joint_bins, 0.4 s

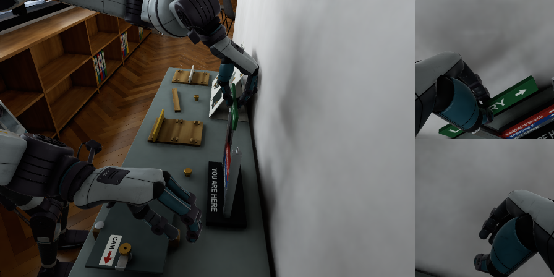R joints 15 105 -40 122 -24 -56 132, 579 -624 274, 59 -28 -76, 69 -32 65, 29, tips 21 33 153, 30 83 154, 6 83 155. L joints 92 1 -74 79 41 -84 61, 759 -269 328, 0 1 -100, -98 21 0, 3, tips 22 -45 153, 30 -68 155, 6 -69 154. Torso joints 533. Base. Camera 554 -896 663, 17 79 -58, 98 -16 7

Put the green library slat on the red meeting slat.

128 128 128 128 128 128 128 62 128 128 128 128 128 128 128 128 128 137 116 110 112 137 140 139 0 128 128 128 128 128 128 128 128 128 128 128 128 128
